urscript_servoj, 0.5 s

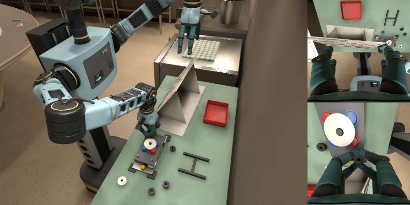R joints 108 39 -116 121 95 -70 -101, 386 -114 62, 0 0 -100, -100 3 0, 0, tips 19 -4 130, 19 7 130, -19 4 130, -19 -7 130. L joints 126 14 -91 57 -63 115 -41, 491 88 402, 0 0 -100, 0 -100 0, 112, tips 19 66 131, 19 -66 131, -19 -66 131, -19 66 131. Torso joints 654. Base. Camera 637 -611 729, -30 68 -67, 93 37 -5
servoj([1.8875, 0.6809, -2.0265, 2.1039, 1.6535, -1.2293, -1.7625]) # right
rq_move(255) # right
set_thumb([0.019, -0.004, 0.130]) # right
set_index([0.019, 0.007, 0.130]) # right
set_middle([-0.019, 0.004, 0.130]) # right
set_ring([-0.019, -0.007, 0.130]) # right
servoj([2.2049, 0.2422, -1.5887, 0.9897, -1.1017, 2.0066, -0.7233]) # left
rq_move(0) # left
set_thumb([0.019, 0.066, 0.131]) # left
set_index([0.019, -0.066, 0.131]) # left
set_middle([-0.019, -0.066, 0.131]) # left
set_ring([-0.019, 0.066, 0.131]) # left
set_torso([0.654])
set_base([0.000, 0.000, 0.0000])

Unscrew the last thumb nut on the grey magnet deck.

servoj([1.8509, 0.6952, -1.9888, 2.1083, 1.6285, -1.2566, -2.9529]) # right
set_thumb([0.019, 0.006, 0.125]) # right
set_index([0.019, -0.011, 0.121]) # right
set_middle([-0.019, -0.011, 0.121]) # right
set_ring([-0.019, 0.011, 0.121]) # right
servoj([2.2040, 0.2447, -1.5888, 0.9949, -1.1016, 2.0048, -0.7211]) # left
